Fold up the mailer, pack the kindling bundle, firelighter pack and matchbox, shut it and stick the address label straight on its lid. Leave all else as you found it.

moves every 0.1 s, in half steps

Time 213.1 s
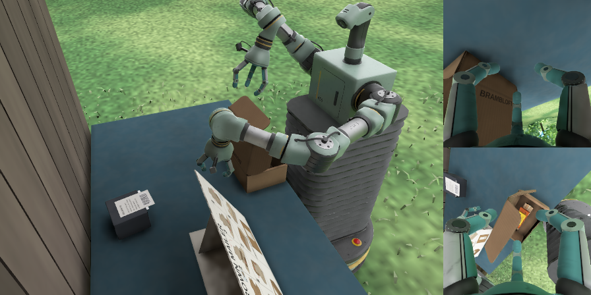C537 R516635523465593486587537533077t500452647i540523646m460523647e529580599 L488682464486594531405497469068t500542647i536479647m464479647e562641430

R501512587503484495500t500501500m499500500 L579494393
R500518584503484495500 L582496395498502499500
R499526583501484494500 L590496403497506501500
R497538582501484494500t500503500i496498500m504498500 L601498417495510502500
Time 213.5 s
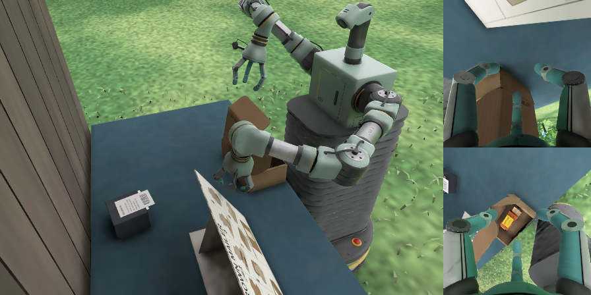C537 R516639538470594483584534542077t500454647i540523647m460523647e528586616 L503682445487594531404496471068t500542647i536479647m464479647e577641416

R494550579501484494500t500512498i485491497m515492497 L611498433490514502500
R494562574503482495500t500504499i495497499m505497499 L622500447488516503500t500497499i496502499m503502499
R491568571503482495500t500499500i501501500m499501500 L627500455485520504500t500489498i485508496m514508497
R494576565503482495500t500498501i504502501m496502501e498560565 L630504468484522506500t500496500i495503499m505503500
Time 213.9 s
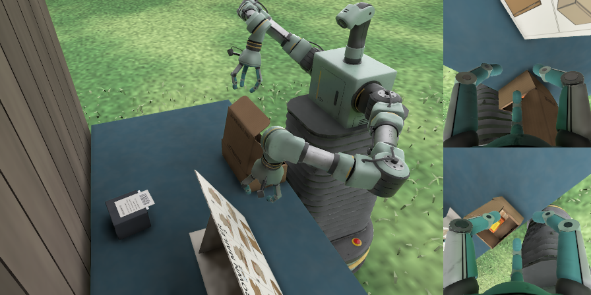C537 R515651551475595481580531551065t500458646i535520646m465520646e527596631 L525683434487596524402491482054t500536645i529483645m470483645e597641405

R495588557503480493500m498501501e495562557 L629508483484522506500t500487498i485509496m515509496
R500602542503478493500t500502500i497498500m503498500e488566541 L627516506484522506500t500502501i505498502m496498502
R505616522503476493500t500512498i483490496m517491496e477566516 L617524533484522506500
R510624498503476493500t500501500i499499500m501499500 L598532559484522506500t500503501i506496502m494497502
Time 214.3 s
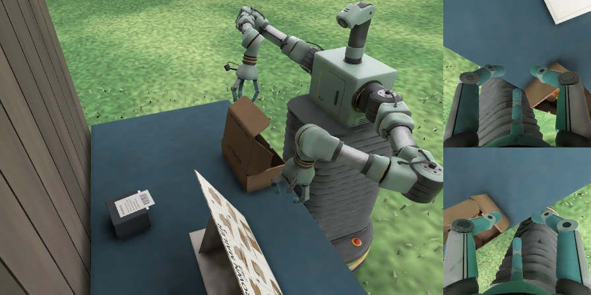C537 R515670558482596480573526563051t500464646i528516645m472516645e526608640 L548686436485598516401485497053t500536646i530483646m470483647e618642399

R513624477503476493500t500512498i487493497m513493497 L573536580486522507500t500500501
R516618457503476493500t500500501i504502502m496502502 L541540596488522507500
R518610438503476493500t500505499i494497499m505497499 L509544608488522507500
R517586440503480495500t500497501i505503502m495503502 L491536595490518507500
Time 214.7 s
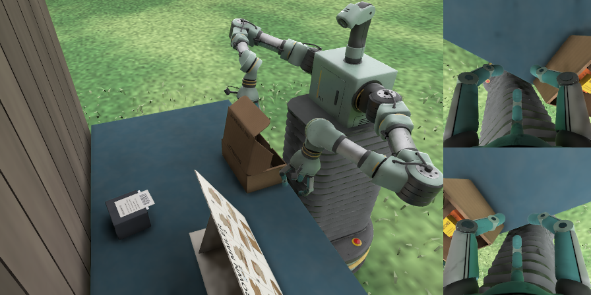C537 R518692549490598481564521574045t500468645i525515645m474515645e517618631 L554694453482598509403481512053t500535647i530482646m470483646e617644399

R511548463 L491520558
R506514487500496500500t500497501
L502496505499500502500
L504496502
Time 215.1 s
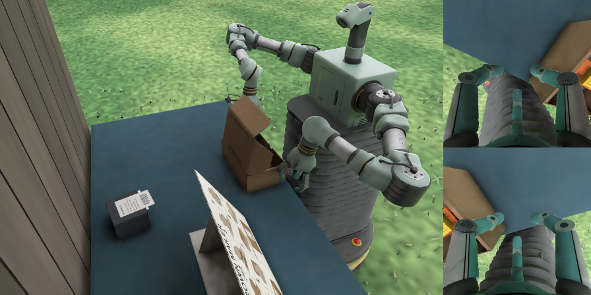C537 R519696546492598481562520576052t500466646i529517647m471517646e513622625 L553696458481598508403480515053t500535647i530482646m470483646e610646401

hold
hold
hold
hold
R501498503 L499498502
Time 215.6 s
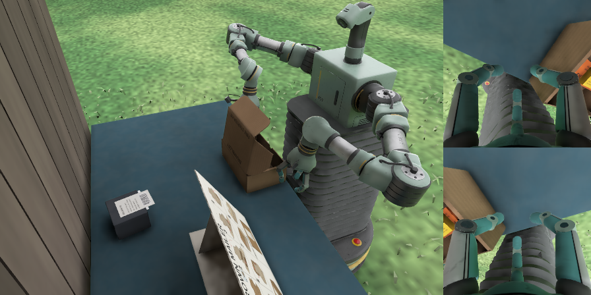C537 R519696546492598481562520576052t500466646i529517647m471517646e513622625 L553696458481598508403480515053t500535647i530482646m470483646e610646401

R498498504 L498498504
hold
hold
R502498501
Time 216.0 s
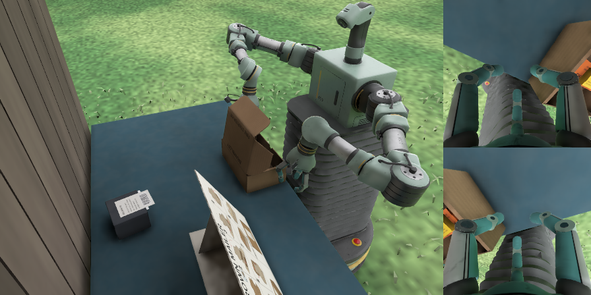C537 R518696546492598481562520576052t500466646i529517647m471517646e513622625 L552696458481598508403480515053t500535647i530482646m470483646e609646401

hold
R502500496 L498500504
R499512473 L478512518
R496524447e476510438 L460524534
R494524442 L455524541
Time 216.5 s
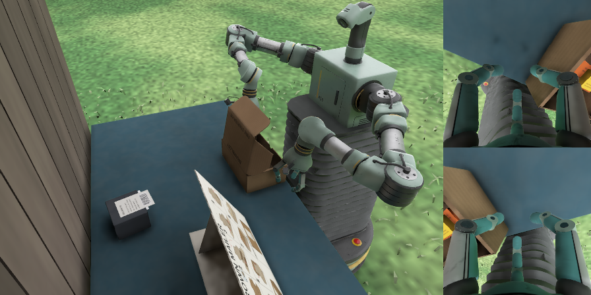C537 R518698542492598481562520576052t500466646i530517647m471517646e511623620 L549698461481598508403480515053t500535647i530482646m470483646e605648402

R491516454500502500500 L460514534500502500500
R479504479 L458502524
R464498501 L449498518
R450496512499502502500 L440496516499502502500
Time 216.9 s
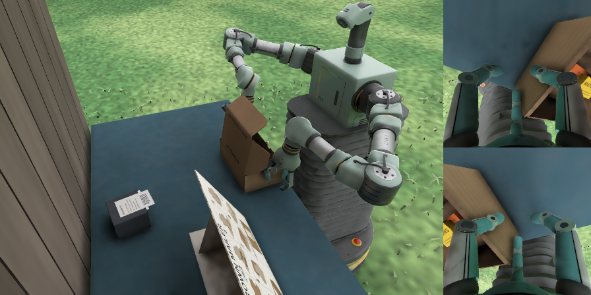C537 R514700537492598482563519575052t500466646i530517647m471518646e509624615 L541700465481598509403480515052t500534647i530482646m471481646e595649406

R443498513499502502500m498499500 L435496516499504502500
R443498513499502502500m498498500 L433496515
R443496513500502500500 L433496515499504502500t500502500m498503501
R445496514500502500500m497498500 L435496516499504502500
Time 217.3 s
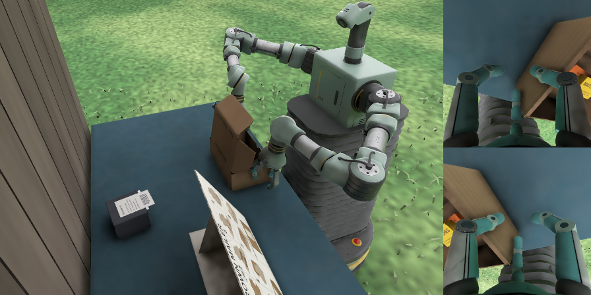C537 R504700539491598481564520574052t500466646i530517647m471518646e510624618 L529700467482598509403480517053t500534647i530482646m471481646e586649410

R448496513500502500500t500498501 L440496516499504502500
R464496512 L457496511m497503500
R482494514m497497501 L484494501m497503500
R499486535499502502500 L517486477m497504500
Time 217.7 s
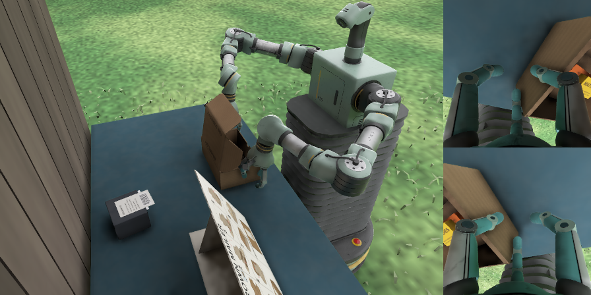C537 R496700542491598481565520573053t500465647i530517647m470517646e511625620 L520700469482598509404480518053t500535647i530482646m471482647e581649413

R503474561500504500500 L540474452502498501500
R496450575498510495500t500501500m501500500 L543450436505494498500m499500500
R482428576497516488500m502501499 L532426431511488496500t500499500m501498500
R470408565494520484500m502502499e534464549 L515408430513484495500
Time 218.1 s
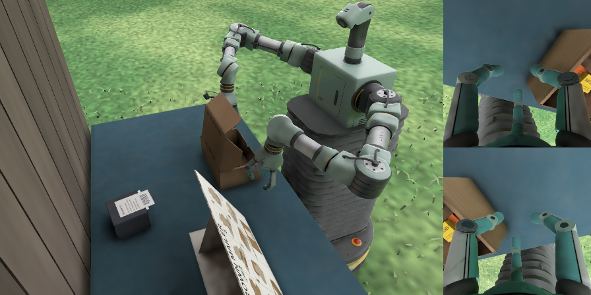C537 R495693553493598480569519569053t500465647i530517647m469516647e516623632 L527693459482598512403480515054t500535647i530482646m469484647e591645407

R462400553495522482500t500502499i499499499m503500499 L502400435514482493500t500497500i498502500m503499500
R459394523493524481500t500506498i494497498m506497498 L479394455514484493500t500494498i493504498m509504497
R457394493492524483500t500504499i497498500m502499500 L460392477515484496500t500497500i498501500m504501500
R455394468492522483500t500506499i493496499m506497499 L443394495514484498500t500495499i495503499m507504498
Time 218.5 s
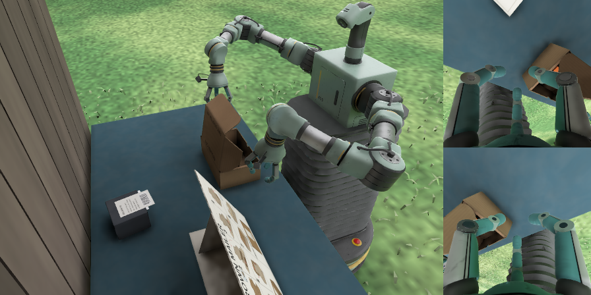C537 R488674559501597477581513558045t500470646i526515645m474515645e520615635 L524674450484597519402483502044t500530646i526485645m475486646e593636407

R454398456492522485500t500515495i482489493m518490493 L434396504514482498500t500487496i485509494m516509494
R456404444492522485500t500503500i495497499m505497499 L426402516515482496500t500497499i496503499m505503499
R461416431490524484500t500496502i505503502m496502502 L425414529515482496500t500503502i503498502m495497502
R474448413490524484500 L424448553514482498500t500508503m490494504
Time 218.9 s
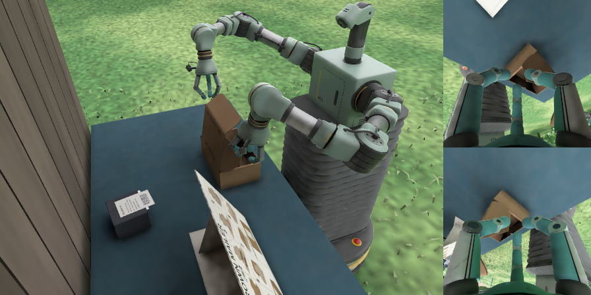C537 R479657549507595471589507545029t500475645i518510644m481511644e517608623 L511657452484595526402486490031t500525645i520488644m481489644e582626414

R488482402489524486500 L432482570513484500500
R499502427493516490500 L453502558509488500500
R502502463
L498498508502498501500
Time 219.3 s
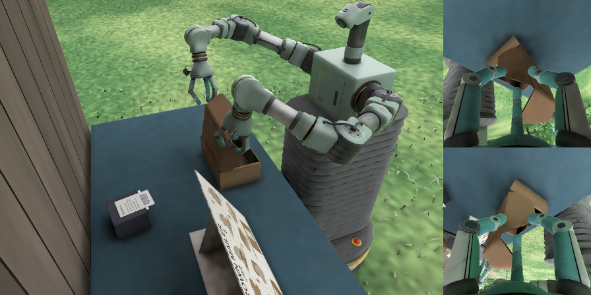C537 R477655535511593466594502535044t500470647i526515647m474515647e513609612 L501655462483593531403488481044t500530647i526485647m474485647e573626421

hold
hold
hold
L500498500
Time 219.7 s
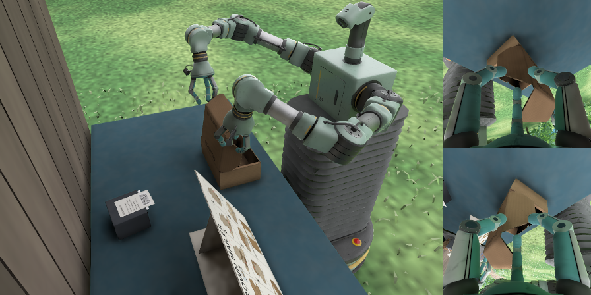C537 R478655535510593465594503535044t500470647i526515647m474515647e513609612 L501655462482593531403488481044t500530647i526485647m474485647e573626421

R502514496497508492500 L498514504505492494500
R503542488495522478500 L494540508513478482500
R501552487493532468500 L493550510522466473500
R499538493492530470500 L496538509527460471500
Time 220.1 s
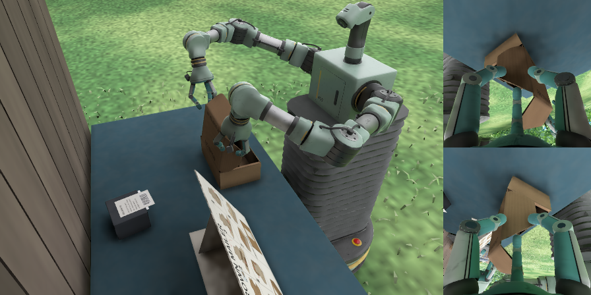C537 R478661533516591462597493525044t500470647i526515647m474515647e511614612 L500660463487592536405498470044t500530647i526485647m474485647e571630422

R500514500490528473500 L504518506532458473500
R505504503488528474500 L511506505536458475500
R513502501485532471500 L514504507539458478500
R517504497480534467500 L512506512540460481500
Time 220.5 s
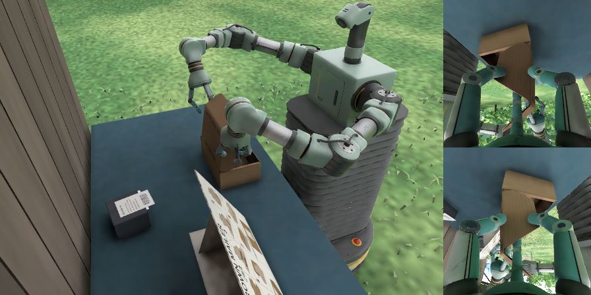C537 R478663533524584452597477508044t500470647i526515647m474515647e510620615 L501663465490585552417522448044t500530647i526485647m474485647e572638420

R517504497471532471500t500498500i502501500m498501500 L511506514543464493500t500502500i502499500m498499500e525582481
R517500497459528483500i502502500 L511502514543472511500e540600475
R516496499449522496500t500497500i503503500m497502500 L513496510542478528500t500503500i504498500m497498500e557608472
R516492503443518504500i503503500 L514492507542482537500i503497500m497498500
